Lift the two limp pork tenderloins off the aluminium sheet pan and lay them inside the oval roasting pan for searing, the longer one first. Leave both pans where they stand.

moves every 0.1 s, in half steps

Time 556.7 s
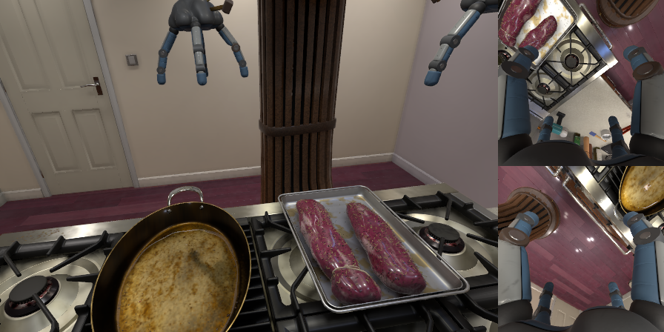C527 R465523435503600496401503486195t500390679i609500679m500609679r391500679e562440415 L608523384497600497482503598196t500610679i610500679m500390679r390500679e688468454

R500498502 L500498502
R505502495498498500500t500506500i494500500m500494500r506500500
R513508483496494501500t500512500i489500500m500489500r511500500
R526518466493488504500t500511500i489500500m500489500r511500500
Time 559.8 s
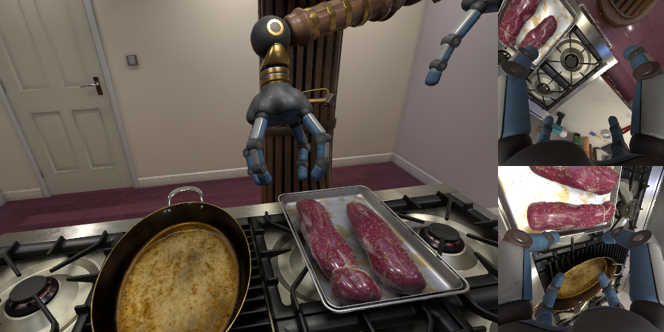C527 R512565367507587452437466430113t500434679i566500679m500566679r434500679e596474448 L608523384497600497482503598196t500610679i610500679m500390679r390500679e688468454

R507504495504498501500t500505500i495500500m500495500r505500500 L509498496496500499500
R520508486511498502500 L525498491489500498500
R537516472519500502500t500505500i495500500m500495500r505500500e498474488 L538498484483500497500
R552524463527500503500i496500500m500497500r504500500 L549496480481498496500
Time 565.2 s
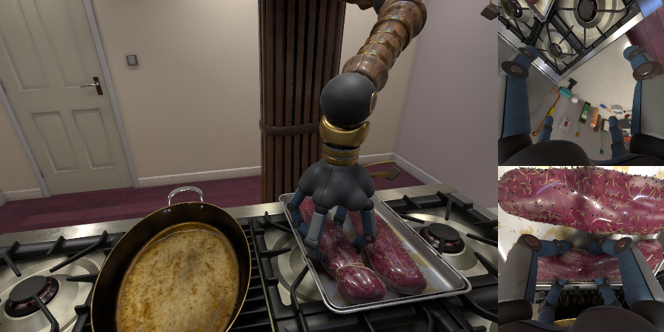C527 R532596354497600500440498420070t500457677i534497676m499546676r452501675e584483436 L637522369504591459482541589196t500610679i610500679m500390679r390500679e707470471

Ri481503492m501478493r523499494
Rt500514495i481503492m501478493
Rt500514495i481503492m501477493r523499494
hold
Rt500514495i481504492r523498494
Rt500514495r523498493
Rm501478493
R499512504
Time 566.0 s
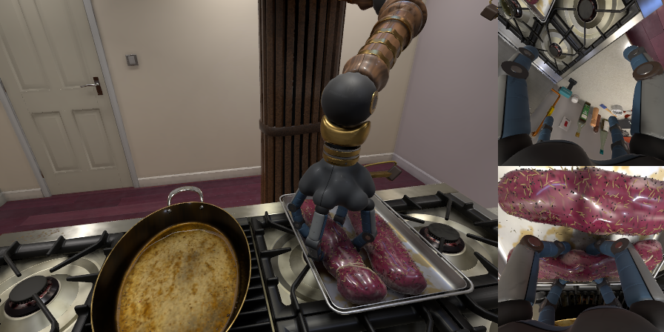C527 R533596354497600500440498420065t500460677i530496675m500544676r455502676e584483436 L637522369504591459482541589196t500610679i610500679m500390679r390500679e707470471

R499502504i483504493m501479494r521498494
R498490502t500512496i484504494
R498480502m501479493e496482489
R498468502i484504493
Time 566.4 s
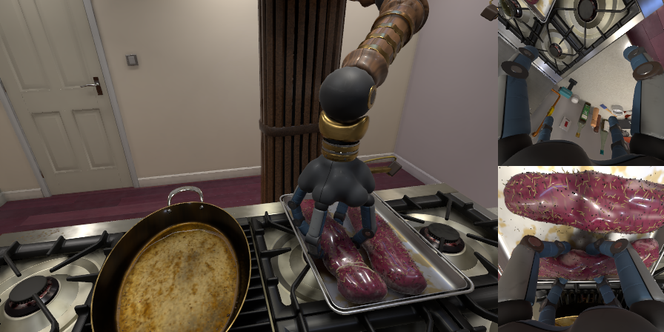C527 R533593354499600500440499420066t500459677i531496676m499545678r453502678e585481436 L637522368505591459482541589196t500610679i610500679m500390679r390500679e707470471

R498452502
R498438502
R496424503e505460493
R494418499e502454489
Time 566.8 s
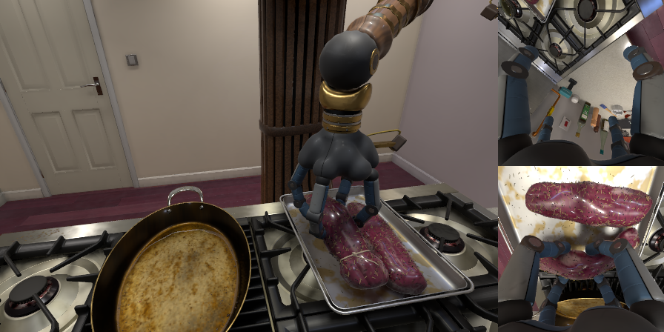C527 R533579354500600499440499420066t500460677i530495676m499545678r454503678e587473436 L637522369504591459482541589196t500610679i610500679m500390679r390500679e707470471

R490426500t500512496
R488440500
R492456500
R494470501
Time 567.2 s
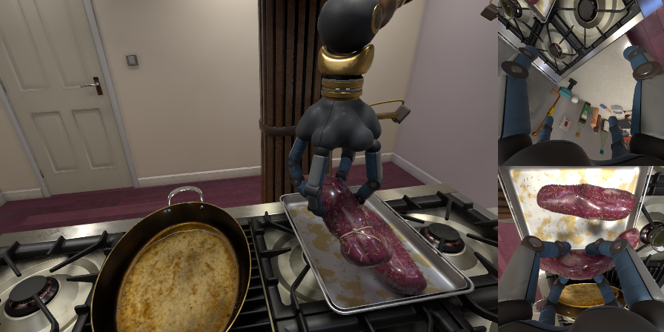C527 R531568354500600499440499420066t500460677i529495676m499545678r454503678e589466436 L637522369504591459482541589196t500610679i610500679m500390679r390500679e707470471

hold
hold
Rt500512495
hold
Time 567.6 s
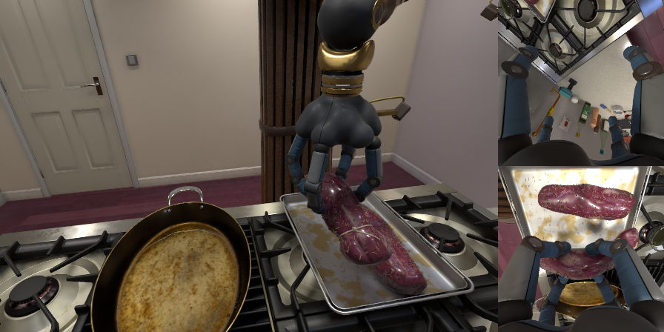C527 R531568354500600500440500420065t500460677i529495676m500545678r454503678e589466436 L637522369504591459482541589196t500610679i610500679m500390679r390500679e707470471

hold
hold
hold
R482490500
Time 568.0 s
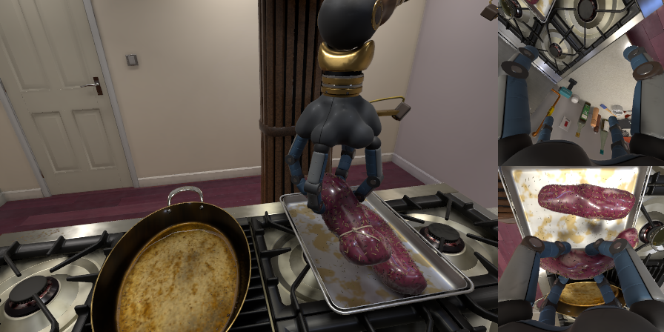C527 R531567354500600500440500420065t500460677i529495676m500545678r454503678e589466436 L637522369504591459482541589196t500610679i610500679m500390679r390500679e707470471

R462482495e477492474
R436474488e461488459
R415468484e450492451
R400472481e438500445
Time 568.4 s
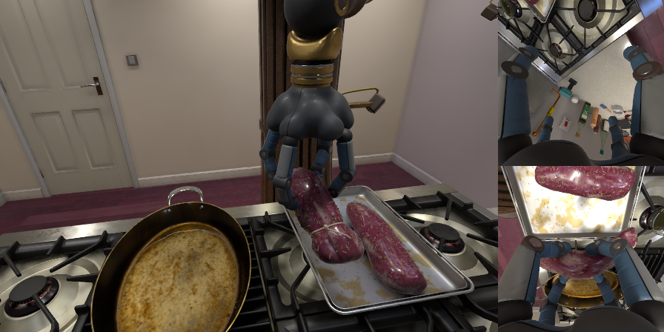C527 R516562351500600500440500420065t500461677i529495676m500545678r454503678e582463429 L637522369504591459482541589196t500610679i610500679m500390679r390500679e707470471

R394476480e429500441
R392484480e426504443
R392488480e420508444
R392492480500502500500e419510451
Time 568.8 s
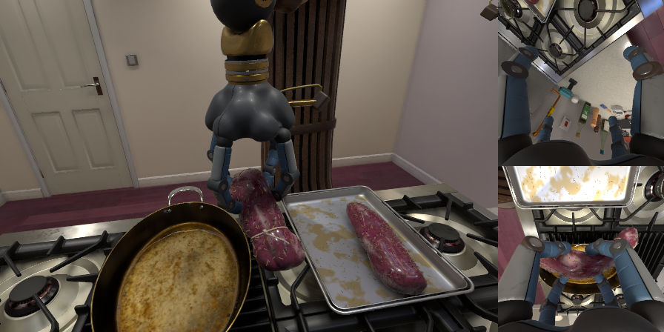C527 R493560346500600500440500420065t500461677i529495676m500545678r454503678e567463418 L637522369505591459482541589196t500610679i610500679m500390679r390500679e707470471

R394494480e413510452
R394496480e410508455
R394496480e406512459
R394502480e403514464
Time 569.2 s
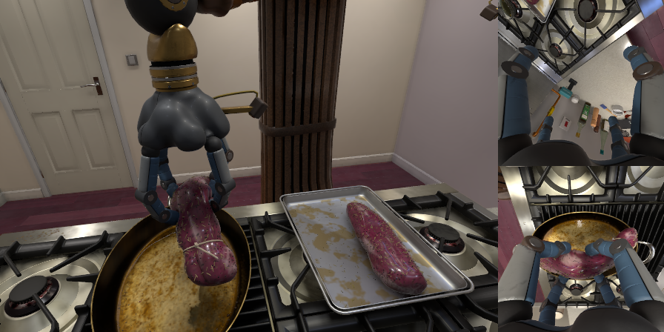C527 R469561340501600501439501421065t500461677i529495676m500545678r454503678e548465408 L636522369505591459482541589196t500610679i610500679m500390679r390500679e707470471

R398512481e402520470
R414538486e410534479
R433562489e418548488
R462576495e440554495
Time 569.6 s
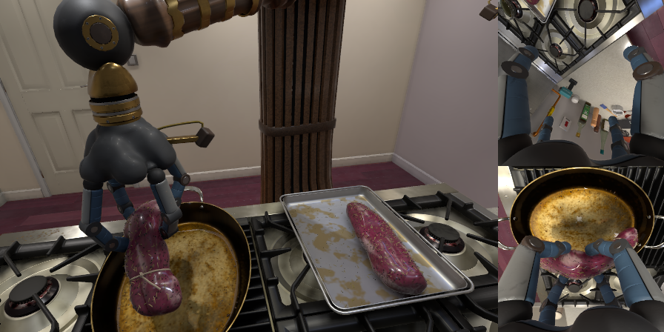C527 R451572337501600501439501421065t500461677i529495676m500545678r454503678e528471403 L636522369505591459482541589196t500610679i610500679m500390679r390500679e707470471

R486578501e462550501 L503498504
R500566502e476544505
R505550503e483536505
R505544503e483532505
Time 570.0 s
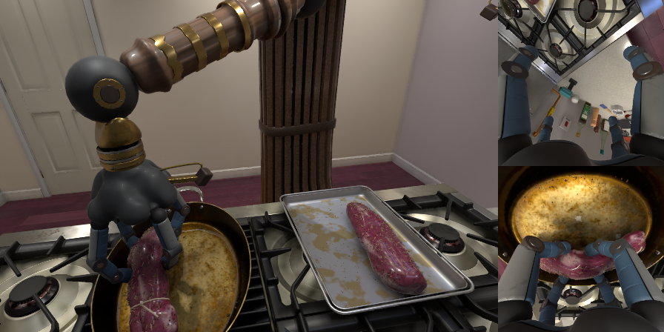C527 R450586336500600501439501421065t500461677i529495676m500545678r454503678e523480404 L636522369505591459482541589196t500610679i610500679m500390679r390500679e707470471

R503542506e483532505
R503536504e483530505
R500528502e482520503
R501516504
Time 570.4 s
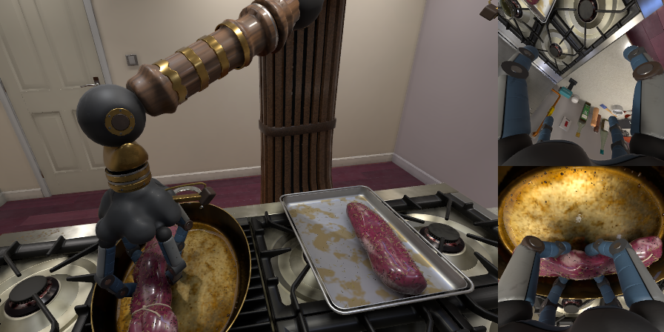C527 R450594336500600500439500420064t500461677i528495675m500545678r455503677e520485405 L636522369505591459482541589196t500610679i610500679m500390679r390500679e707470471

hold
R503502504m500479493r521497493
hold
R501504504i486505494
Rt500504498i497505498m500488496r513497496
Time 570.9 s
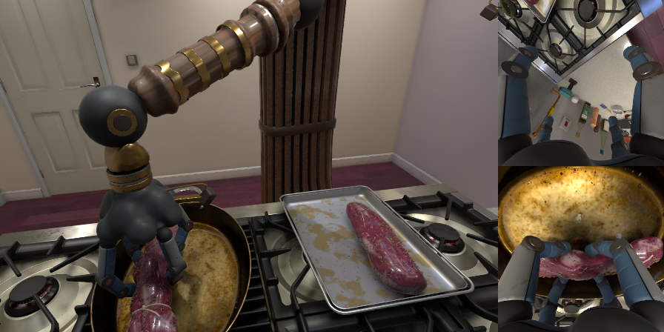C527 R450594336500600500439500420064t500461677i528495675m500544678r455503677e520486405 L637522369505591459482541589196t500610679i610500679m500390679r390500679e707470471

Rt500490501i517505503m500504500r497497500
Rt500481501i530505503m500514501r486497501
Rt500483501i528505502m500514501r486497501
Rt500487500i522505500m500512500r487497501
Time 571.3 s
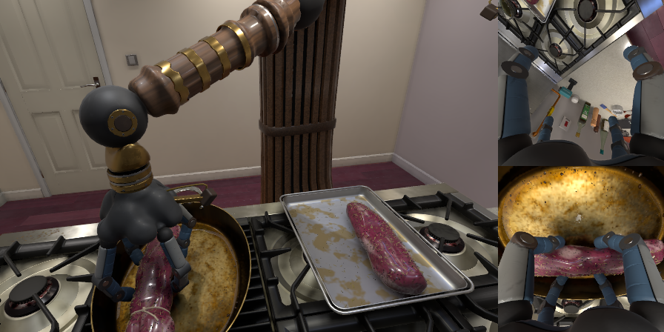C527 R451594337500600500439500420094t500443679i554498679m500556679r444501678e520486405 L637522369505591459482541589196t500610679i610500679m500390679r390500679e707470471

Rt500491500i515504499m500509500r491497501
Rt500498500m500502500r496499501
Rt500502500m500498500r501500500
Rt500504500i500501500r503501500
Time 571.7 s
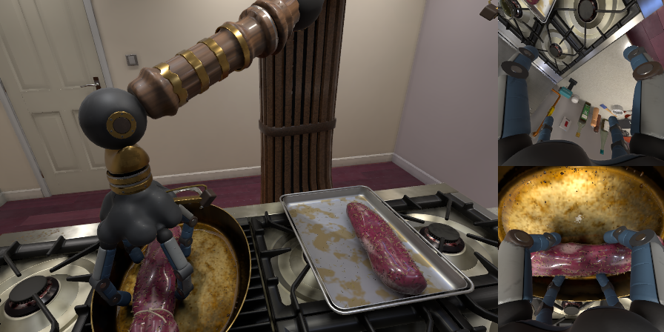C527 R451595337500600500439500420104t500438679i569501678m500562679r437499679e520486405 L636522369505591459482541589196t500610679i610500679m500390679r390500679e707470471

Ri498501500
Ri500500501m500497500r503501500
Rt500508499i489499499m500488498r512500498
Rt500514497i479499497m500479495r520500495
Rt500517496i475499495m500478494r524500494
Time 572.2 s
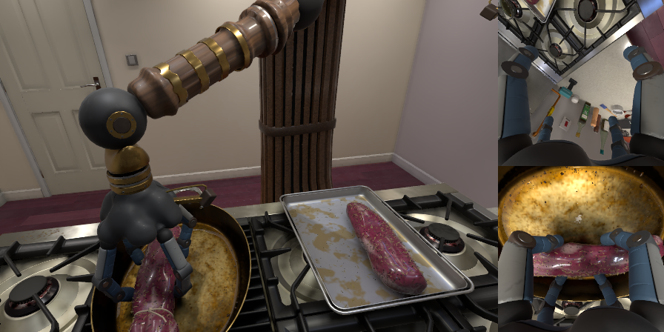C527 R451595337500600500439500420087t500444678i559500678m499551677r446501678e520486405 L636522369505591459482541589196t500610679i610500679m500390679r390500679e707470471

Rt500512498i484500498m500486497r516500497
Rt500508499i491500499m501492499r510499498
Rt500505500i495501500m501496500r506499499
Rt500504500i497501500m501497500r505499500
Rt500503500i498501500m501497500r504499500
Ri498501500m501498500r504499500
R503496504t500503499i498501500m501498500r504499499
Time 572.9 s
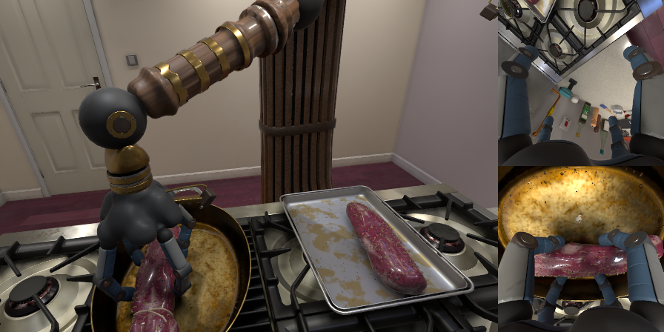C527 R451595337500600500439500421088t500445679i559499679m499553679r445501679e520486405 L636522369505591459482541589196t500610679i610500679m500390679r390500679e707470471

R503494504i498501500r503499500
Rt500502500i499501500m501498500
Rr503498499
hold
Rm500497499
R500488502t500502499i499501499m500498499r503499499
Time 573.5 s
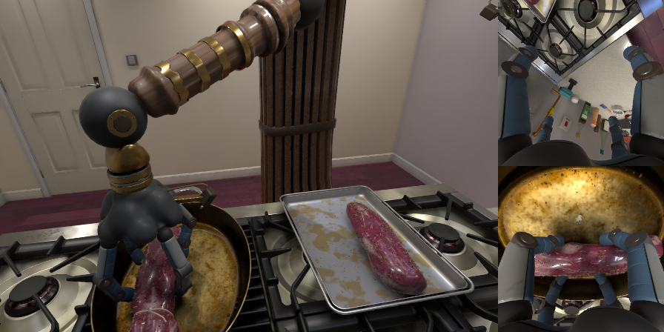C527 R451594337500600500439500420091t500444679i561499679m500555679r443501679e521485405 L636522369505591459482541589196t500610679i610500679m500390679r390500679e707470471

R500470502t500497500i501501500m500504500r498499500
R503444504498500498500t500492500i504501500m500509500r492499500
R505418505495500497500t500491500i505501500m501510500r490499500e525450493
R518406511491502498500e544440493
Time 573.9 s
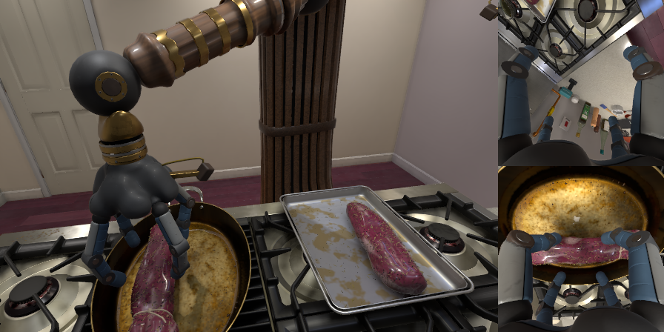C527 R451581337501600497439499421108t500436679i565500679m500563679r436500679e525479404 L636522369505591459482541589196t500610679i610500679m500390679r390500679e707470471

R536404519485504495500e565440501
R560420527482504493500e582444510
R580444535484504493500e592452521
R594470541485504495500e598466530
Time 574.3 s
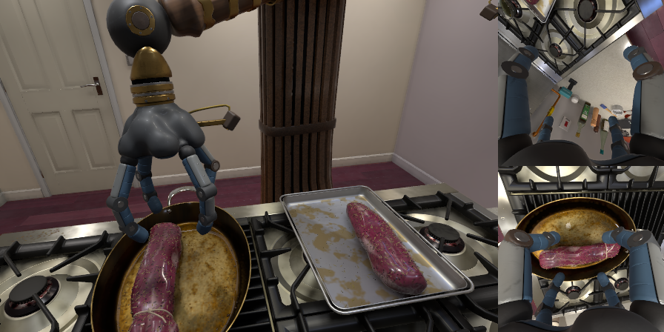C527 R466566342506598483436491423112t500434679i566500679m500566679r434500679e543465406 L636522369505591459482541589196t500610679i610500679m500390679r390500679e707470471

R600490542487502494500e595478536
R602500541489502494500e587484540
R600502541489502494500e587488546
R598502542487502494500e583486549
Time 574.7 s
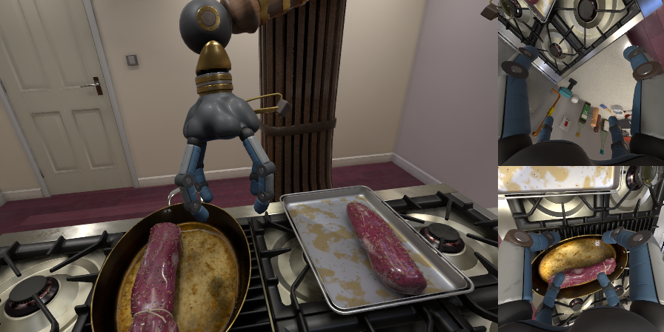C527 R489566351509596473435485426112t500434679i566500679m500566679r434500679e565460416 L637522369505591459482541589196t500610679i610500679m500390679r390500679e707469471

R600504543487504494500e580490554
R600504541487504494500e579488558
R600502540487502494500e576490563
R598504542489502494500e572490565
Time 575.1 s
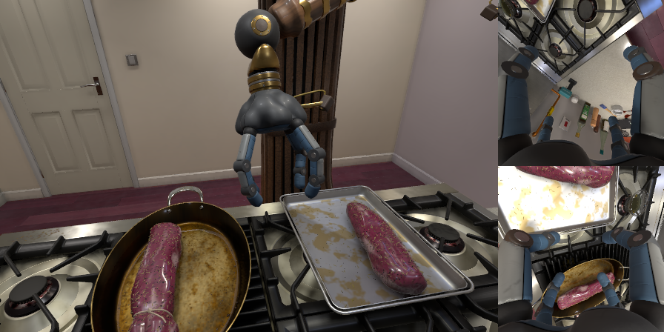C527 R511566359512592462432480429112t500434679i566500679m500566679r434500679e583457429 L637522369505591459482541589196t500610679i610500679m500390679r390500679e707470471

R598502542487502494500e569488570
R589504540487502494500e560492568
R576502532489502496500
R558502525493500495500
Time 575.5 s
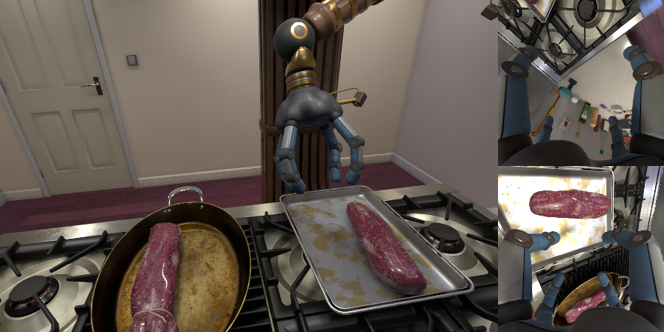C527 R530567366514588454430476433112t500434679i566500679m500566679r434500679e597455445 L637522369504591459482541589196t500610679i610500679m500390679r390500679e707469471

R538502517495500497500
R520502510
hold
hold
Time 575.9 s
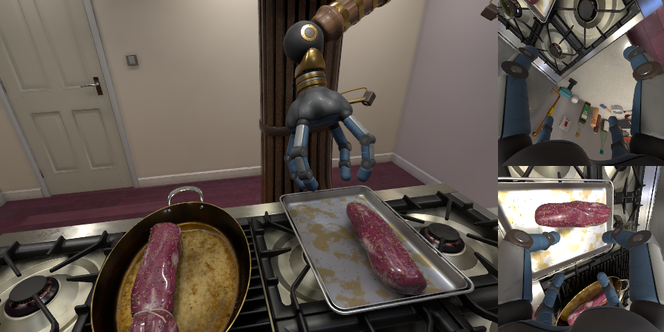C527 R535567368514587453430475433112t500434679i566500679m500566679r434500679e601455450 L637522369504591459482541589196t500610679i610500679m500390679r390500679e707469471

hold
hold
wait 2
R496500501
R494500501
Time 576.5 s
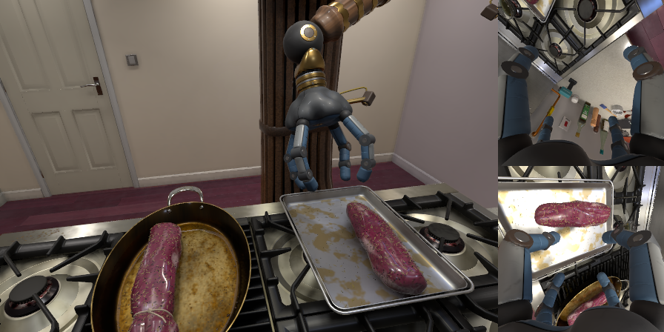C527 R535567368515587453430476433112t500434679i566500679m500566679r434500679e601455450 L637522369504591459482541589196t500610679i610500679m500390679r390500679e707469471

hold
hold
hold
R511502492504500501500
R527508480511500504500
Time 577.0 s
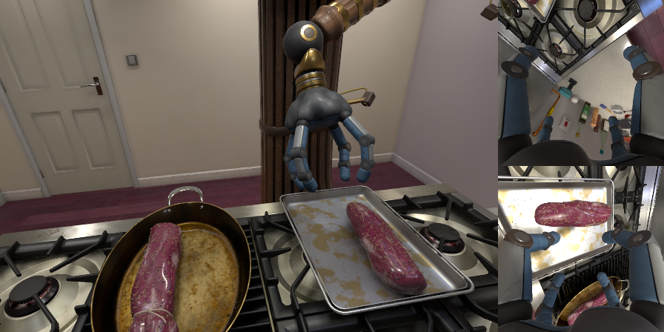C527 R535568367514588454430476433112t500434679i566500679m500566679r434500679e601455450 L637522369504591459482541589196t500610679i610500679m500390679r390500679e707470471

R546514466522500506500
R563518455530500508500
R570524450533500510500
R568530450534500510500
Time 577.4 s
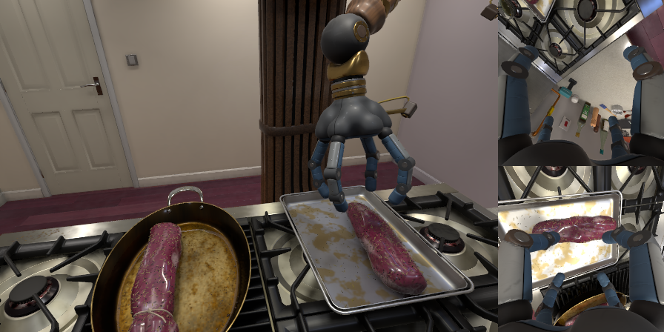C527 R548573358509596473431486429112t500434679i566500679m500566679r434500679e598449446 L637522369505591459482541589196t500610679i610500679m500390679r390500679e707470471

R553540461534500510500
R535550473533500510500
R516554489524500509500e466560462
R504548497517500505500e470552471
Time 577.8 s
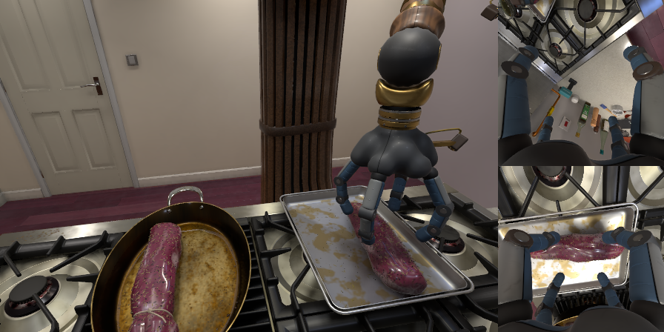C527 R557583352501600496432497427112t500434679i566500679m500566679r434500679e592459438 L637522369504591459482541589196t500610679i610500679m500390679r390500679e707469471

R500546502508500500500e475550476
R499546504t500503500i497500500m500497500r503500500e480540483
R496538503t500505500i495500500m500495500r505500500
R496528501t500506500i495500500m500495500r505500500
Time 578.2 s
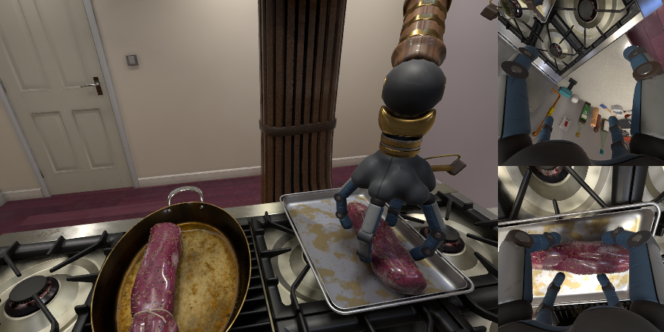C527 R557593352500600500432500427107t500437679i564500679m500564679r436500679e588466436 L637522369505591459482541589196t500610679i610500679m500390679r390500679e707469471

R496516503t500506500i495500500m500495500r505500500
R498504502t500506500i495500500m500494500r505500500
Rt500506500i495501500r505500500
Rt500506500i494501500m500494500r506500500
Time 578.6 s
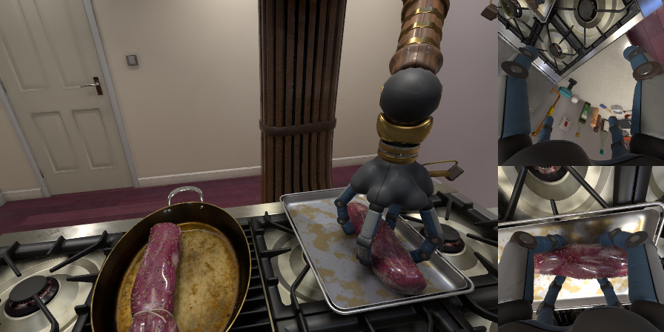C527 R557595352500600500432500427096t500443680i560499679m500559679r442500679e588468436 L637522369504591459482541589196t500610679i610500679m500390679r390500679e707470471

Rt500507500m500494500r506500500
Rt500507499i494501499m500494499r506500499
Rt500502499i494501499m501493499r506500499
Rr506500499
Rm501498499
Ri494501500r506499500
hold
Rt500502500m500499500r506499500
Rt500502499i497501499m500498499r504500498
Rt500509498i488501497m500489498r513500496
